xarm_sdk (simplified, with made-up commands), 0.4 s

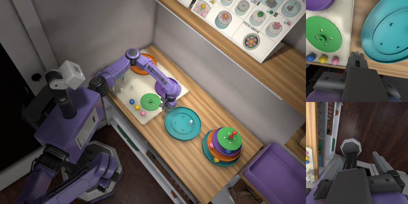R 370 -206 366, 0 0 -100, 0 -100 0, 94. L 453 381 96, -7 -11 -99, 88 -48 -1, 15. Base. Camera 550 -382 1367, -13 52 -84, 93 36 8
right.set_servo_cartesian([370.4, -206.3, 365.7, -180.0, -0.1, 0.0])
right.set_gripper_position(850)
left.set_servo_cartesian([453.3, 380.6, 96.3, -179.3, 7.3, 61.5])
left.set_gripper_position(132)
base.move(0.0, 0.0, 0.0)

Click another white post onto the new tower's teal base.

right.set_servo_cartesian([370.5, -206.5, 365.6, -179.9, 0.0, 0.0])
left.set_servo_cartesian([557.5, 344.5, 92.0, -180.0, 6.9, 61.5])
left.set_gripper_position(0)
